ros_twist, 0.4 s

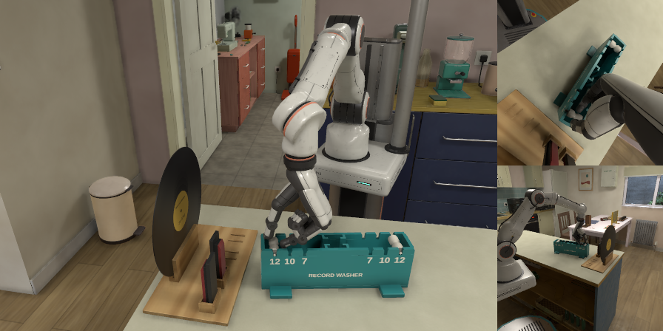R 699 47 965, 29 -48 -83, -39 73 -56, 10, tips 22 44 177, 22 86 178, 10 64 90, -14 61 80, -32 59 73. Base. Camera 1361 368 1491, -78 -47 -43, -51 86 -2

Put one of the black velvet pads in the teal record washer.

twist: {linear: {x: 0.024, y: -0.008, z: 0.118}, angular: {x: 0.22, y: 0.05, z: -0.63}}
gripper: {position: 0.031}
thumb: {thumb_x: 0.000, thumb_y: -0.024, thumb_z: -0.003}
index: {index_x: 0.000, index_y: 0.037, index_z: 0.000}
middle: {middle_x: -0.002, middle_y: -0.005, middle_z: 0.027}
ring: {ring_x: 0.002, ring_y: -0.012, ring_z: 0.022}
little: {little_x: 0.002, little_y: -0.004, little_z: 0.012}
cmd_vel: {linear: {x: 0.000, y: 0.000}, angular: {z: 0.000}}
